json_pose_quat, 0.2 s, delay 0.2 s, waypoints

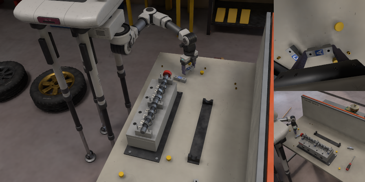R 601 164 856, -1 0 -100, 50 87 -1, 80. Base. Camera 891 -1220 1997, -32 66 -68, 93 34 -11
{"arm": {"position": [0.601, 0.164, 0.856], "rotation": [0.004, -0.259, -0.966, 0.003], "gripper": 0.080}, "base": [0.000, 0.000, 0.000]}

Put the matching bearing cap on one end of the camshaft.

{"arm": {"position": [0.601, 0.164, 0.946], "rotation": [0.004, -0.255, -0.967, -0.001], "gripper": 0.068}}
